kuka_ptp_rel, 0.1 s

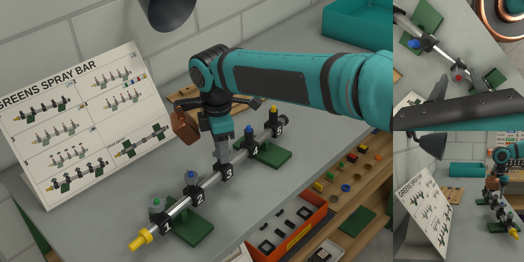R joints -9 -9 115 0 73 -62, 551 75 117, 0 -1 -100, -95 32 0, 51. Base. Camera -133 446 782, 72 -33 -61, -49 -87 -10

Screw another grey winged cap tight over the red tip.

PTP_REL {A1 0.05, A2 0.06, A3 -0.06, A4 -0.01, A5 0.00, A6 -0.26}
GRIP(10.9)
